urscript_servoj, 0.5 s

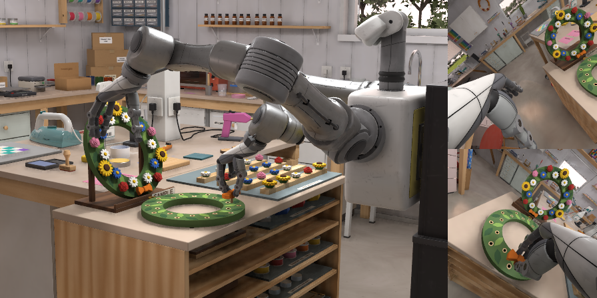R joints 98 20 -89 129 59 -98 133, 454 121 946, 0 0 -100, 100 -3 0, 11, tips 16 36 134, 25 64 136, 6 63 134, -11 47 61. L joints 35 117 -22 120 100 -57 33, 523 498 1151, 0 0 -100, -100 0 0, 104, tips 9 10 133, 25 -112 135, 6 -113 135, -11 -113 131. Torso joints 664. Base. Camera -546 1704 1421, 53 -82 -19, -84 -54 1
servoj([1.7079, 0.3476, -1.5483, 2.2527, 1.0260, -1.7018, 2.3154]) # right
rq_move(227) # right
set_thumb([0.016, 0.036, 0.134]) # right
set_index([0.025, 0.064, 0.136]) # right
set_middle([0.006, 0.063, 0.134]) # right
set_ring([-0.011, 0.047, 0.061]) # right
servoj([0.6058, 2.0400, -0.3850, 2.0973, 1.7380, -0.9944, 0.5773]) # left
rq_move(0) # left
set_thumb([0.009, 0.010, 0.133]) # left
set_index([0.025, -0.112, 0.135]) # left
set_middle([0.006, -0.113, 0.135]) # left
set_ring([-0.011, -0.113, 0.131]) # left
set_torso([0.664])
set_base([0.000, 0.000, 0.0000])

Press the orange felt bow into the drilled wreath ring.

servoj([1.6768, 0.3197, -1.5823, 2.2318, 1.0006, -1.7163, 2.3599]) # right
rq_move(255) # right
set_thumb([0.016, 0.069, 0.119]) # right
set_index([0.022, 0.045, 0.128]) # right
set_middle([0.006, 0.050, 0.128]) # right
set_ring([-0.011, 0.046, 0.061]) # right
set_base([0.000, 0.000, 0.0001])
